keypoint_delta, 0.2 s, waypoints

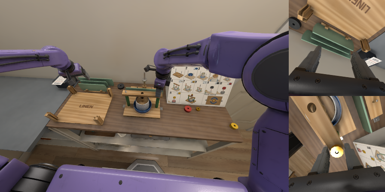R 88 426 375, 0 100 0, 38 0 93, 38. L -391 393 459, -11 91 41, -96 0 -27, 74. Base. Camera 603, 0 78 63, 100 0 0

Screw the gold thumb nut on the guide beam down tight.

R500500500532500497467500504 L500500500 B500500500
